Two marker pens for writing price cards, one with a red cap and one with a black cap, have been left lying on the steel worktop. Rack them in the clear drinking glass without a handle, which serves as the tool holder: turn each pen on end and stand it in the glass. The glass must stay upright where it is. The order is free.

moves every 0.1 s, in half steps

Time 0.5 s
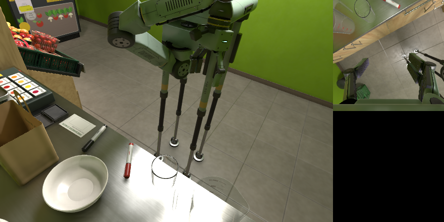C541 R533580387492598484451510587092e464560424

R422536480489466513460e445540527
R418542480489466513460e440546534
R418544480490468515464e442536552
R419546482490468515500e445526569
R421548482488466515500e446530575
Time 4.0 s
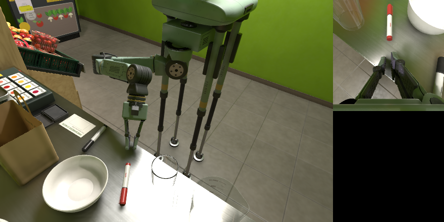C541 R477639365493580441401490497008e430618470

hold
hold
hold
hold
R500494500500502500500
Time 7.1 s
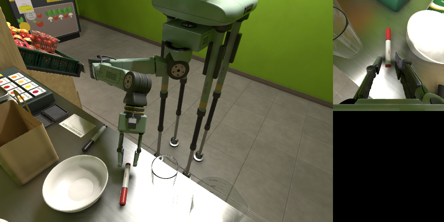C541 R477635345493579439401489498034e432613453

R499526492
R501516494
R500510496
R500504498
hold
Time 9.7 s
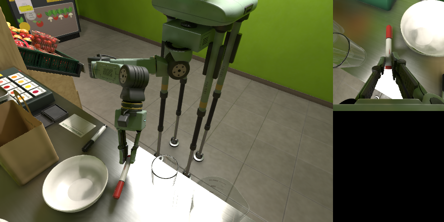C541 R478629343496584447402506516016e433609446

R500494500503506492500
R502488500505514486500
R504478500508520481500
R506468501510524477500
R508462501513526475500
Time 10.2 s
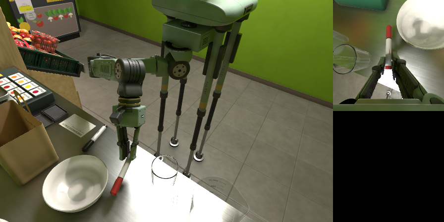C541 R479624344501588452406518530016e434607444

R510462499513526473500
R510462499513526475500
R510462499511526475500
R512460499511526475500
R514464499513524475500
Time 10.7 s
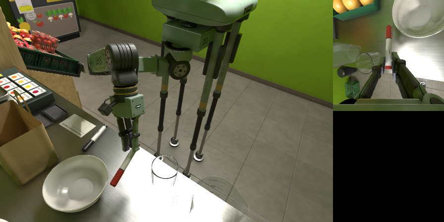C541 R482612344513591461425535557016e437601438

R516464498513524475500
R518464498511526475500
R518464498511526475500
R518464498511526473500
R521466496511524475500e510494481
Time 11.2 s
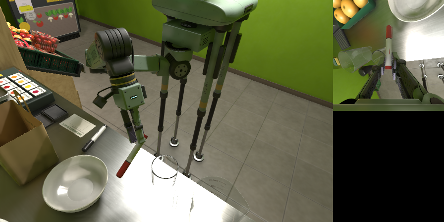C541 R487602343527590466452543576016e440596434

R522466496513526475500
R522468498513526475500
R524468496511526475500
R526470497511526475500
R528472497511524473500
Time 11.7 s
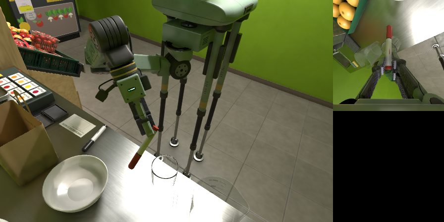C541 R494594342540586468482541589016e442594430

R531472495511524473500
R531474495511526475500
R533478495513526475500
R535480493513526473500
R535486493511526473500
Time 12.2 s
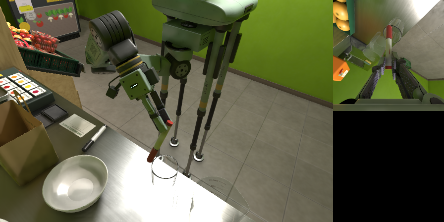C541 R503588340552578466514531594016e443593429

R537490494511526475500
R531498495511526475500
R524504496511524475500
R514504497510520479500
R508502499508514485500
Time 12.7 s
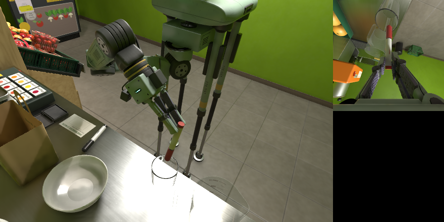C541 R509587339560570461540516590016e442596430

R506502501503508490500
hold
hold
hold
R498520498500500502500e498516498
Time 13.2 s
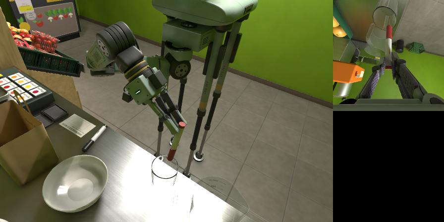C541 R510588339561568460542514589016e441598431

R496542498
R496560498500498502500
R494570497
R496570498
R494562497
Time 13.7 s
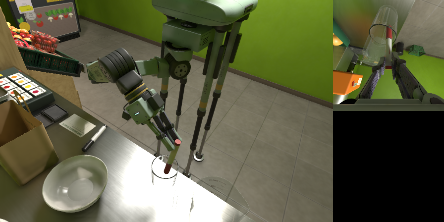C541 R509605339561569461541515590016e438607433

R496548500
R498534500
R498516500
R500508500500500500524
R500504500
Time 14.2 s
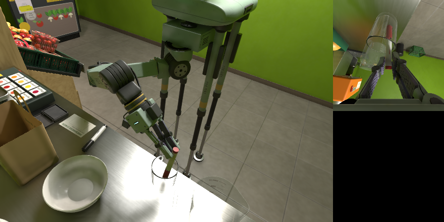C541 R508612338561569460541515590020e437612435

hold
hold
hold
hold
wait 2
R496494504
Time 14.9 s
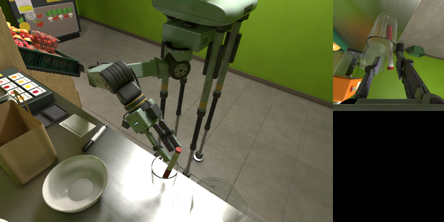C541 R508612338561569461541515590040e437612435

R489486507500500502503e500498500
R478478516499494508500
R471474525497488514500
R465476533496482522500
R462482534493478525500
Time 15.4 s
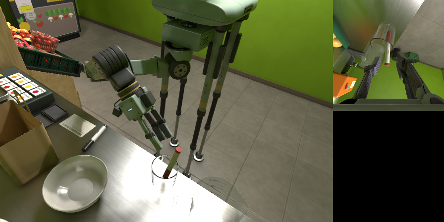C541 R502606344556574464532521592043e437608437

R460486536493476527500
R460490540495476530500
R460494540495476530500
R460498540493476529500
R460502540493476527500
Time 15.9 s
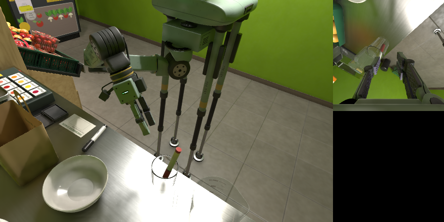C541 R490604355542585469503532595043e435601443

R460502540495476528500e494492523
R458504542495476530500
R460506540493476529500e492482541
R460508540493476529500e493470554
R460510540495476528500e495472552
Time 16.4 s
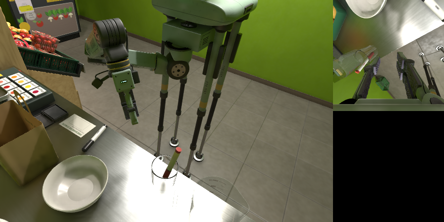C541 R479605366525593471473535590043e433597453

R460510538495476528500e496472558
R460512538493476529500e498474560
R460514540493476529500e497492554
R460516540493476529500e495508548
R460518538493476527500e500496560
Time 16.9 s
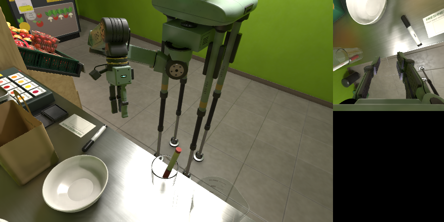C541 R467609377504595468442529576043e432594468

R460520536495476528500e503488569
R460522536495476530500
R462524534493476529500
R463526532493476527500
R463528532493476527500
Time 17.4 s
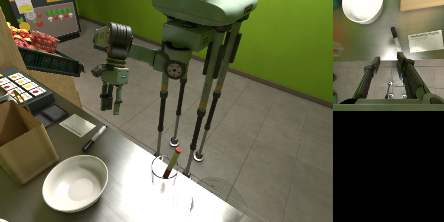C541 R457616387487591461420514559043e432597485

R465534527493476529500
R468538521493476529500
R477534512493478527500
R483528504493478527500
R490522501496482524500
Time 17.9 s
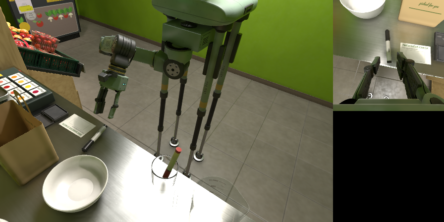C541 R450625391473583451408494540043e434607498

R496514498496486518500
R498506498
R500502500500498502500
hold
hold
R496516496500498500491
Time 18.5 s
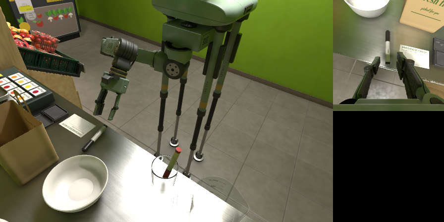C541 R450626390471581448407489535043e434609500

R493532489
R493542487
R493542487498500500500
R495534489
R497526494
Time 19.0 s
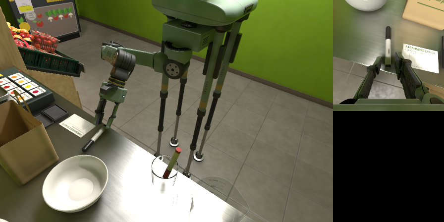C541 R448636387472580448407490535034e434615499

R498516496
R498510498
hold
hold
R500500500500500500466
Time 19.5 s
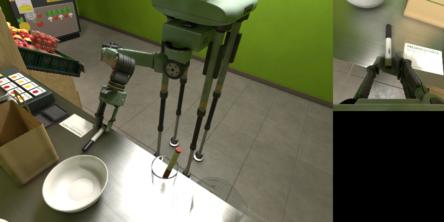C541 R447639387472580447407490535034e434617499

hold
hold
hold
hold
hold
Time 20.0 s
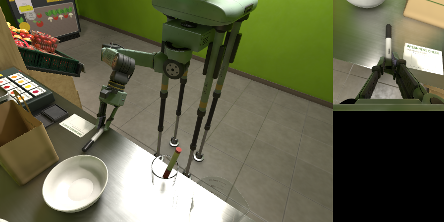C541 R447639387472580447407490535016e434617499

hold
hold
R500498500
R500490500
R502480500500502496500
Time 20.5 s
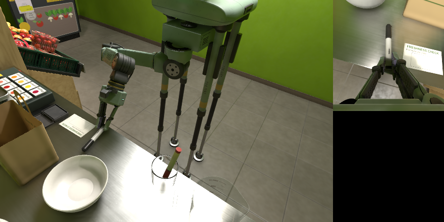C541 R447638387472580447407490535016e434616499

R502464498503510488500
R503450494506518482500
R507444493508524477500
R511446491506524477500
R507466493503516486500
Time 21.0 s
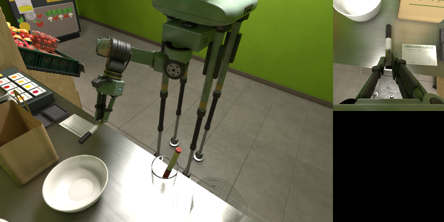C541 R449625385478587456413503549016e432606490

hold
R500500500500500498500
hold
hold
R502492498501506494500
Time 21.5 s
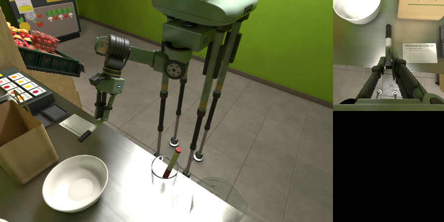C541 R449624385479588457414505552016e432604489

R505482494503514488500
R509466491506520481500
R513454487506524477500
R518448480507524475500
R521450476507524475500
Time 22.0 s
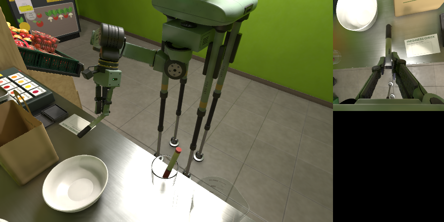C541 R452614382488593464427517567016e432596481

R525452472509526475500e512440461
R527452471506526477500e518432466
R529452469506526477500
R530458467505524474500
R532462465505526474500
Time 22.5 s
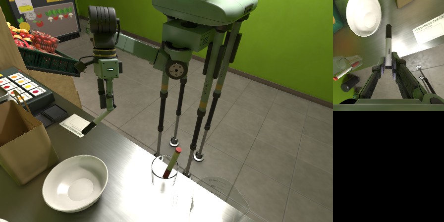C541 R459602375502596472448525582016e435582469

R532464463507526475500
R534466461507526475500e512486445
R534470459507524475500e510496445
R536472459506524477500e511494449
R538472458507526475500
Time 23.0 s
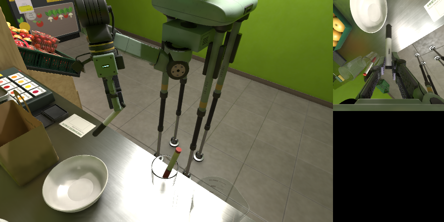C541 R468593364519595476476528593016e439578455

R538476458505526474500
R539478454505526474500
R539480454507524475500
R539482454507524475500
R541486454505526474500
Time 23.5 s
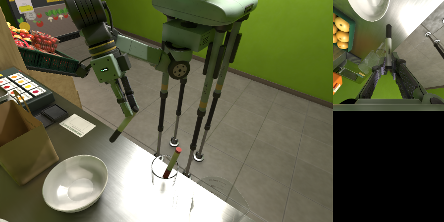C541 R480586351537590476508523597016e443576443

R541490454505526474500
R539490454507526475500
R541494452507526475500
R541498452507526475500
R541502454505526474500
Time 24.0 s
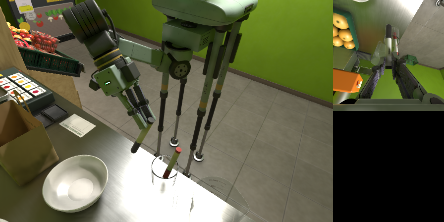C541 R491584338551581471536511593016e446577435

R539508454505526474500
R537510455507526475500
R530512463507524475500
R523512472504524476500
R516510482504522480500e487524505
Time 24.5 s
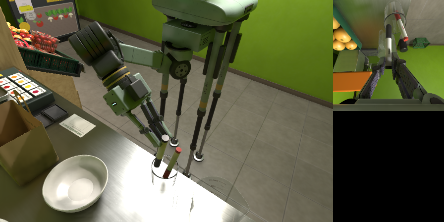C541 R500587327561570462558495581016e446581431

R509508491504516484500e490518503
R502504496501508490500
hold
R500498500500500500500
hold
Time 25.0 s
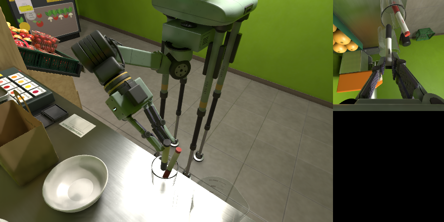C541 R501588326563566458563489577016e444584432

R500504500
R500520500
R500540502
R500558504
R500570504
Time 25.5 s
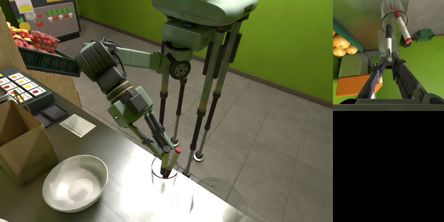C541 R502596326563566458563489577016e442587434

R500568504
R500564504502500500500
R500546504
R500532504
R500518502
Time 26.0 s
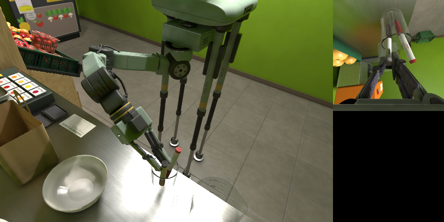C541 R501610327563566459563488577016e439594436

R500510500500500500524
hold
hold
hold
hold
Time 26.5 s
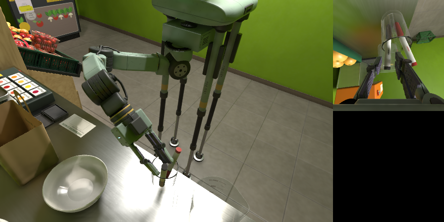C541 R501612327563566459563488577039e439595436

hold
hold
hold
R493488505
R484474515500500500510
R473456531
